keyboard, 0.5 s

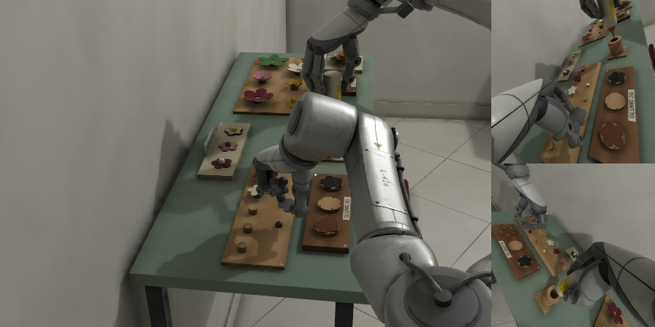R 143 496 1117, 0 100 0, -97 0 -26, 28, tips 15 27 134, 25 70 136, 6 72 135, -11 64 131. L 42 592 864, 2 100 2, 54 1 -84, 12, tips 16 -30 122, 18 -71 123, 7 -47 73, -11 -45 64. Camera 645, -2 51 86, 100 5 0

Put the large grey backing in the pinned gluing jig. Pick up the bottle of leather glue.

R> a1 r4 x15 L> d59 f12 w43 k2 e3 j3 x12 thumb 0 -3 0 index 0 2 0 middle 0 -1 -2 ring 0 -1 -2
